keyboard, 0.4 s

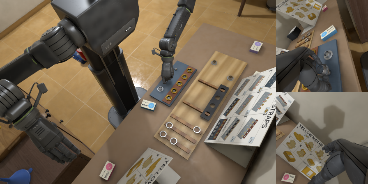R -297 495 156, 0 100 0, 73 0 -68, 81, tips 13 -10 103, 18 89 104, 3 90 105, -11 90 102, -24 88 86. L 6 872 602, 0 100 0, 15 0 99, 18, tips 14 -17 91, 14 -59 92, 6 -38 53, -9 -35 47, -18 -35 43. Base. Camera 1690, -15 84 52, 99 17 0

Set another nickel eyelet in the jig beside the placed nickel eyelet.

L> f18 s2 x15 thumb -1 0 0
